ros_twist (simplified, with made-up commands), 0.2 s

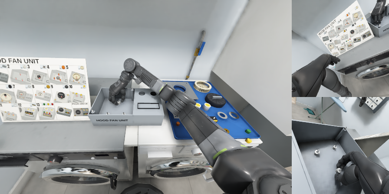R 582 -37 24, 0 0 -100, -22 98 0, 20, tips 15 30 125, 24 64 126, 6 65 125, -10 42 60, -22 40 55. L 332 422 204, 0 0 -100, -100 9 0, 96, tips 15 12 123, 21 -106 124, 4 -106 125, -13 -107 122, -28 -104 102. Base. Head -20 35. Camera 143 -28 445, 69 -28 -67, -34 -94 5

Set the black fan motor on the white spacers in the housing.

right_twist: {linear: {x: 0.002, y: 0.000, z: 0.012}, angular: {x: 0.00, y: 0.00, z: 0.00}}
right_gripper: {position: 0.019}
right_thumb: {thumb_x: -0.004, thumb_y: 0.005, thumb_z: -0.005}
right_index: {index_x: -0.005, index_y: -0.003, index_z: -0.005}
right_middle: {middle_x: 0.000, middle_y: -0.008, middle_z: 0.000}
right_ring: {ring_x: 0.000, ring_y: -0.002, ring_z: 0.006}
right_little: {little_x: 0.000, little_y: 0.000, little_z: 0.000}
left_twist: {linear: {x: 0.000, y: 0.000, z: 0.000}, angular: {x: 0.00, y: 0.00, z: 0.00}}
left_gripper: {position: 0.096}
left_thumb: {thumb_x: 0.000, thumb_y: 0.000, thumb_z: 0.000}
left_index: {index_x: 0.000, index_y: 0.000, index_z: 0.000}
left_middle: {middle_x: 0.000, middle_y: 0.000, middle_z: 0.000}
left_ring: {ring_x: 0.000, ring_y: 0.000, ring_z: 0.000}
left_little: {little_x: 0.000, little_y: 0.000, little_z: 0.000}
cmd_vel: {linear: {x: 0.000, y: 0.000}, angular: {z: 0.00}}
head: {pan: 0.00, tilt: 0.00}
